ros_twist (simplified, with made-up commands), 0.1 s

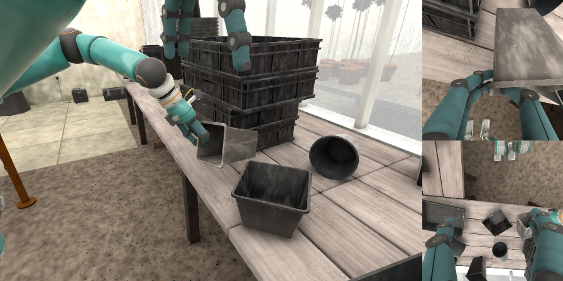R 464 -192 1122, 0 0 -100, 0 100 0, 126, tips 0 -75 146, 12 74 147, -12 74 147. L 614 55 848, 48 -18 -86, 3 -98 21, 0, tips 0 9 145, 12 -5 147, -12 -5 146. Camera 290 -465 1153, 50 75 -44, 82 -57 -2

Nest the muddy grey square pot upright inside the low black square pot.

right_twist: {linear: {x: 0.000, y: 0.000, z: 0.000}, angular: {x: 0.00, y: 0.00, z: 0.00}}
right_gripper: {position: 0.126}
right_thumb: {thumb_x: 0.000, thumb_y: 0.000, thumb_z: 0.000}
right_index: {index_x: 0.000, index_y: 0.000, index_z: 0.000}
right_middle: {middle_x: 0.000, middle_y: 0.000, middle_z: 0.000}
left_twist: {linear: {x: -0.024, y: -0.085, z: 0.091}, angular: {x: -0.37, y: 0.31, z: 0.54}}
left_gripper: {position: 0.000}
left_thumb: {thumb_x: 0.000, thumb_y: 0.000, thumb_z: 0.000}
left_index: {index_x: 0.000, index_y: 0.000, index_z: 0.000}
left_middle: {middle_x: 0.000, middle_y: 0.000, middle_z: 0.000}
